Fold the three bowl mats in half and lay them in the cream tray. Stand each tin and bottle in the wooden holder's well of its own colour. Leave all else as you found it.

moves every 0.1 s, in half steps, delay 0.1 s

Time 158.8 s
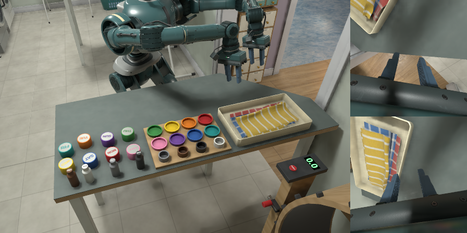C542 R558672495518597483430525567039e477613479 L590671528518597482431525567039e585632611

R486498498
R469498492500500503500
R450496486
R434496482499500504503
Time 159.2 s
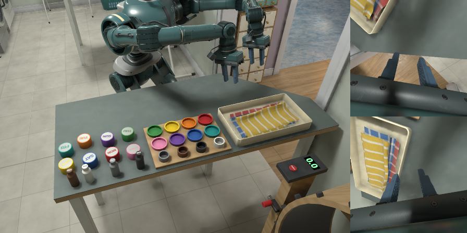C542 R552672493517597483430524567039e472612476 L590671528518597482431525567039e585632611

R422496478499500507500
R413496472500502508500
R410496470500502508500
R412496468
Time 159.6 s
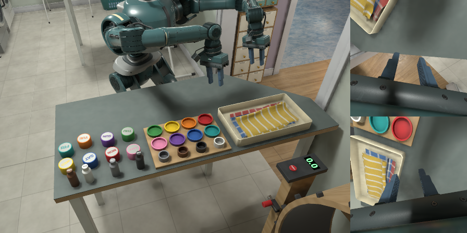C542 R533671487512598482429521567042e457610469 L590671528518597482431525567039e585632611

R414496468500500506500
R414496465500500508500e422498484
R416496464499500507500
R417498462499500507500
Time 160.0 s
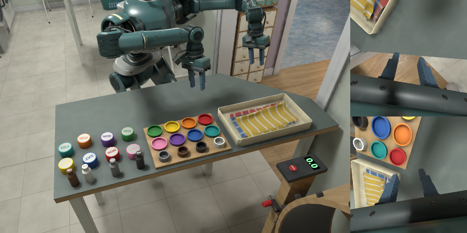C542 R516670480509598482428519567042e443611465 L590671528518597482431525567039e585632611

R417498460499502507500
R417498460499502507500
R420498460500500508500
R424500458500500508500
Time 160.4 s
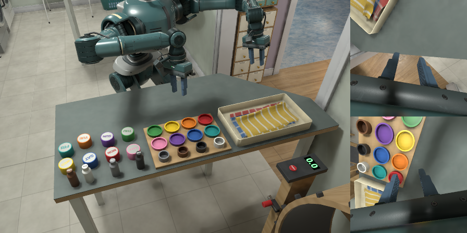C542 R495669470503598481428515567042e421616464 L590671528518597482431525567039e585632611

R425500457499502507500
R423498457499502507500e430526513
R424498455499500507500e431524517
R427500455499500507503
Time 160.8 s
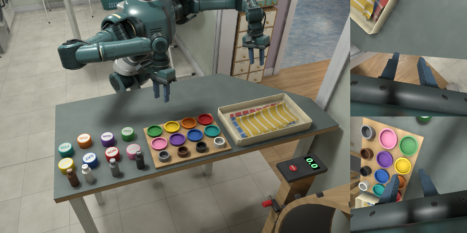C542 R478669460499598481427512568042e405622467 L590671528518597482431525567039e585632611

R428500454
R428500454500502506500
R429498452499502507500
R431498454499500507500
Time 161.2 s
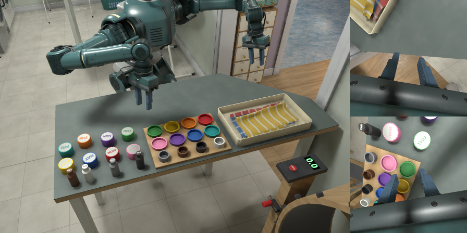C542 R463669450494598480427510568045e393630471 L590671528518597482431525567039e585632611

R429500452499500507500
R432502452
R434502448500502506500
R435504446499502507500
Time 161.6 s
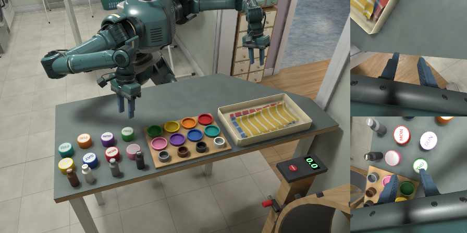C542 R447669439491598480427507568045e385637476 L590671528518597482431525567039e585632611

R438508444499500507500
R438510441499500507500
R440512438
R442514436499500504500
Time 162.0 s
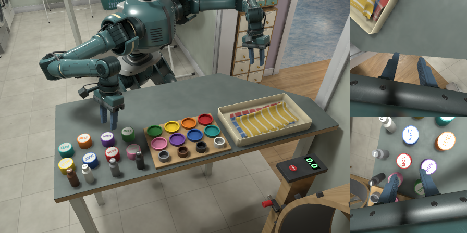C542 R433671426487597480427504568045e382640478 L590671528518597482431525567039e585632611

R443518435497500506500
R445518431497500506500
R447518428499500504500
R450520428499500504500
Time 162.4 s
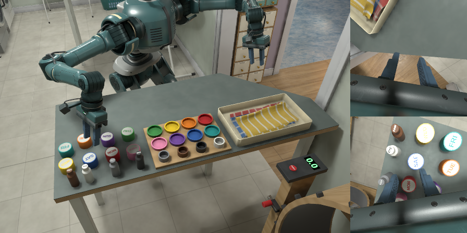C542 R421675410483596479427502568045e383639478 L590671528518597482431525567039e585632611

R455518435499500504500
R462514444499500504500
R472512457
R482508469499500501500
